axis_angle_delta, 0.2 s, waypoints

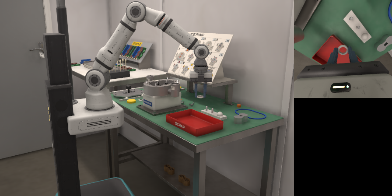R 521 -283 127, 1 0 -100, 85 -53 1, 31. Base. Camera -307 -1525 529, 38 89 -27, 92 -40 -2

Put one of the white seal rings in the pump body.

position: -0.9 5.7 2.6; rotation: 0.83 0.56 0.03 0.5; gripper: 2.3
base: 0.0 0.0 0.0
